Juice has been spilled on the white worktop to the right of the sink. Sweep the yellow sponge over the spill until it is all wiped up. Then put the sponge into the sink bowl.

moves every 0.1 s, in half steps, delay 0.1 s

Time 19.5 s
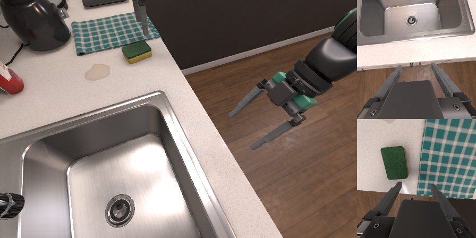C560 R470593399500600500461500592080e513489403 L541593291456588481461500592080e614502321

hold
R496506492496500509500 L514500505
R492510477489498522500 L534500515
R495512466483496534500 L555500523
R498510462481496540500 L563500526
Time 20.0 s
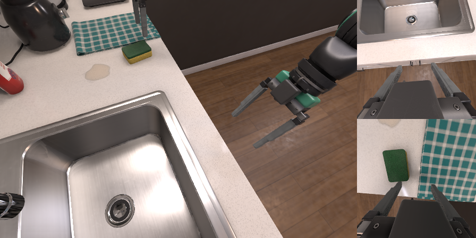C560 R469594397493600497460500592080e517492403 L545593292456588481461500592080e616501322

R502508462480496545500 L562500527
R502508462480496545500 L562500527
R502506462480494545500 L562500527
R502504462478494544500 L562500527
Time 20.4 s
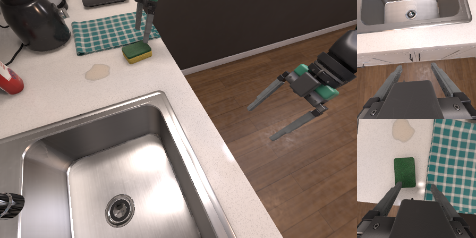C560 R469596390468593484458501591080e535501404 L556593297456588481461500592080e624498326

R505504466481496540500 L558500525
R505504472483498534500 L551500522
R504502474486498529500 L543500519e530482499
R503502482491498523500 L532500513e525484493
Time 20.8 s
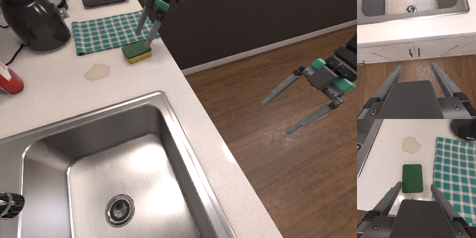C560 R470597384448581473455501589080e544503405 L566592301456588481461500592080e632494328

R501500491495500514500 Le516492494
L508500503
hold
hold
